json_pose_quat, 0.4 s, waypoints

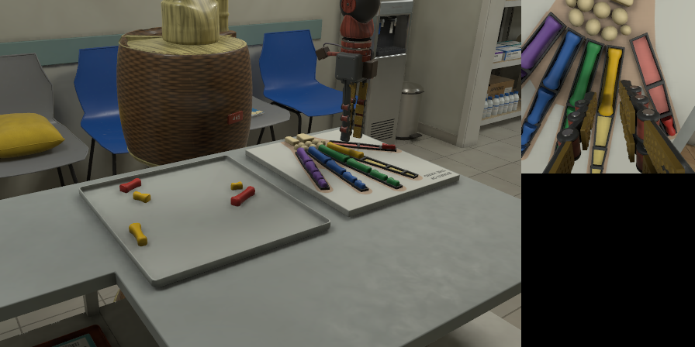R 584 -42 897, 1 1 -100, -9 100 0, 27. Base. Camera 1137 -1062 1289, -57 72 -40, 78 63 2
{"arm": {"position": [0.584, -0.042, 0.897], "rotation": [0.006, -0.045, 0.999, 0.002], "gripper": 0.027}, "base": [0.000, 0.000, 0.000]}

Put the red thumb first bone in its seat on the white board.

{"arm": {"position": [0.516, -0.164, 0.897], "rotation": [0.005, 0.177, 0.984, -0.001]}}
